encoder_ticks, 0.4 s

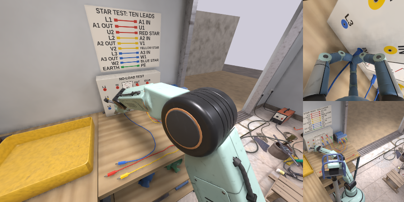R joints -15 16 84 -35 23 100, 704 127 914, 74 0 -67, 34 -87 37, 2, tips 0 -11 134, 4 2 128, -10 5 134. Torso joints 40. Base. Head -24 30. Camera 98 173 1307, 79 -35 -51, -41 -91 0
1879,2235,3000,1652,2307,3183,2,0,-11,134,4,2,128,-10,5,134,40,0,0,2048,1774,2395

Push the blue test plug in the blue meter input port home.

1882,2250,2975,1664,2309,3168,0,0,-4,128,1,1,127,0,0,125,40,0,0,2048,1775,2395
